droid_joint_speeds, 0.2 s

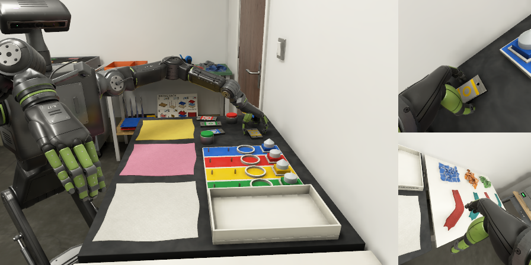R joints 95 41 -66 102 -113 97 -126, 527 -171 230, 0 0 -100, 100 0 0, 96, tips 15 -12 123, 21 106 124, 4 106 125, -13 107 122, -28 104 102. L joints 8 93 -22 84 64 -49 52, 424 664 15, 1 2 -100, -71 -71 -3, 64, tips 15 -7 124, 23 -86 125, 7 -86 125, -10 -40 66, -21 -39 59. Torso joints 346. Base. Camera 978 -369 494, -60 70 -38, 77 64 -2

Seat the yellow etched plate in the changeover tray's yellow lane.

[0.00, 0.00, 0.00, 0.00, 0.00, 0.00, 0.00, 0.00, 0.000, 0.000, 0.000, 0.000, 0.000, 0.000, 0.000, 0.000, 0.000, 0.000, 0.000, 0.000, 0.000, 0.000, 0.000, 0.00, 0.00, 0.00, 0.00, 0.00, 0.00, 0.00, 0.44, 0.000, 0.000, 0.000, 0.000, 0.005, 0.000, 0.000, 0.000, 0.000, 0.000, 0.000, 0.000, 0.000, 0.000, 0.000, 0.000, 0.000, 0.000, 0.00]
